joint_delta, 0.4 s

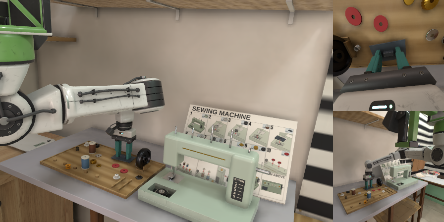R joints 15 91 -110 90 91 -70 59, 875 209 31, 0 0 -100, -28 96 0, 40. Torso joints 418. Base. Camera 126 -556 540, 78 57 -27, 60 -79 6

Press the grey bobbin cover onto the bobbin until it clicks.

R500500500500500500500477 B500500500
